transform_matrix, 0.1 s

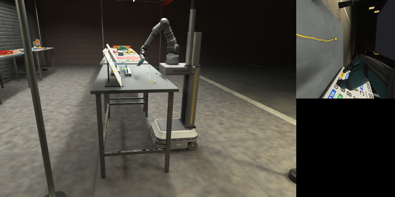R 425 126 949, 60 27 -75, -29 95 11, 13, tips 13 21 105, 13 58 105, 5 37 62. Base. Camera 621 1943 1203, -15 -94 -31, -99 15 2
matrix: -0.744 -0.285 0.605 0.425 -0.144 0.952 0.271 0.126 -0.653 0.115 -0.749 0.949; gripper: 0.013; thumb: 0.013 0.021 0.105; index: 0.013 0.058 0.105; middle: 0.005 0.037 0.062
base: 0.000 0.000 0.000

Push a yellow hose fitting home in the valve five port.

matrix: -0.643 -0.582 0.498 0.401 -0.388 0.808 0.443 0.165 -0.660 0.091 -0.746 0.949; index: 0.013 0.057 0.105
